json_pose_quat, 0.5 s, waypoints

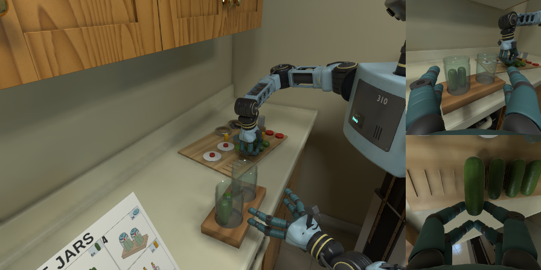R 384 -262 77, -19 -18 -97, -64 -72 26, 23, tips 18 -18 131, 19 22 131, -19 7 127, -19 -6 127. L 406 128 137, 53 -85 0, -85 -53 0, 112, tips 19 66 131, 19 -66 131, -19 -66 131, -19 66 131. Base. Camera 576 637 622, 1 -89 -46, -100 0 -3
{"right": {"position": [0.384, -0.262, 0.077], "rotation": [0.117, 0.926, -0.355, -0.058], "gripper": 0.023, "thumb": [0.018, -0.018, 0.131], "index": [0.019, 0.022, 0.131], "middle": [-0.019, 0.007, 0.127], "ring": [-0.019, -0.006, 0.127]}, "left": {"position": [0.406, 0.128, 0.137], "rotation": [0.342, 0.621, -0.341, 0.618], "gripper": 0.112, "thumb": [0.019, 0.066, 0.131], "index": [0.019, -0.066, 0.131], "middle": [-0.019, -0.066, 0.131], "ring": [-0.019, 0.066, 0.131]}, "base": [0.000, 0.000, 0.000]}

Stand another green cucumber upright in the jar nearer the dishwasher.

{"right": {"position": [0.421, -0.157, 0.178], "rotation": [-0.039, 0.860, -0.418, -0.290], "gripper": 0.008, "thumb": [0.018, -0.007, 0.127], "index": [0.019, 0.003, 0.124], "middle": [-0.019, 0.004, 0.125], "ring": [-0.019, -0.003, 0.125]}, "left": {"position": [0.406, 0.129, 0.137], "rotation": [0.342, 0.621, -0.340, 0.618]}}
